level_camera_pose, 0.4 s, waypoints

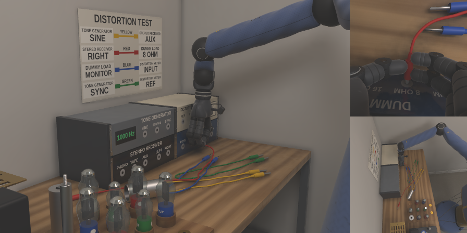R 98 370 1338, -3 100 2, -50 0 -87, 4, tips 0 -14 158, 15 12 160, -15 14 160. Base. Camera 403, 0 19 98, 100 0 0
R524592585497600502450500413004t500500500i500500500m500500500 B500500500

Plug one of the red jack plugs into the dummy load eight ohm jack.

R521593587497600502450500413000t500504498i500497498m500495498
